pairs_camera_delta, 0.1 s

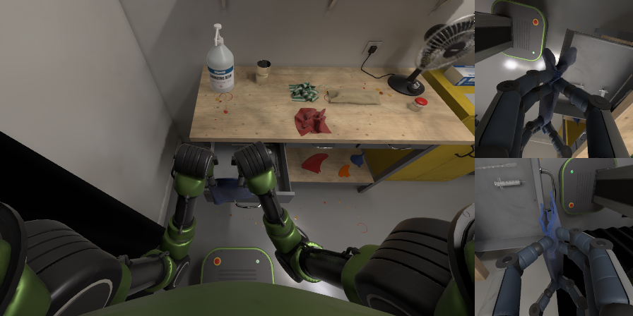R 17 80 656, -8 59 80, 1 81 -59, 1, tips 0 -9 144, 12 10 145, -12 8 147. L -93 80 656, 8 58 81, -11 -81 58, 0, tips 0 8 144, 12 -9 145, -12 -8 147. Base. Head 0 58. Camera 1645, 0 -53 -85

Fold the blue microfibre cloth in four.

R: position x=+0 y=+28 z=+5 rotation rx=-2.1 ry=+0.0 rz=+0.0 grip=-1 thumb thumb_x=+0 thumb_y=+28 thumb_z=-18 index index_x=+0 index_y=-20 index_z=-10 middle middle_x=+0 middle_y=-25 middle_z=-14 | L: position x=+0 y=+28 z=+5 rotation rx=-2.1 ry=+0.0 rz=+0.0 thumb thumb_x=+0 thumb_y=-29 thumb_z=-19 index index_x=+0 index_y=+22 index_z=-12 middle middle_x=+0 middle_y=+27 middle_z=-15 | base forward=+0 left=+0 turn_left=+0.0
